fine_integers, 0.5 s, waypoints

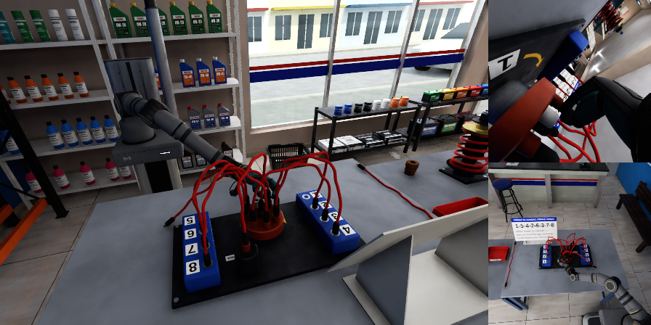R 620 434 105, 100 -8 -4, 8 100 5, 16, tips 7 25 104, 13 52 105, 4 54 106. Base. Camera 1149 250 531, -86 19 -48, 24 97 -5
62003,43404,10454,1049,16069,-272,1578,684,2463,10363,1304,5219,10514,351,5382,10554,0,0,0

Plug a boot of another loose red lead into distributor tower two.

61798,43457,10582,1128,16049,-154,2855,1202,1780,10466,1731,5996,10508,357,5897,10557,-18,-91,-1
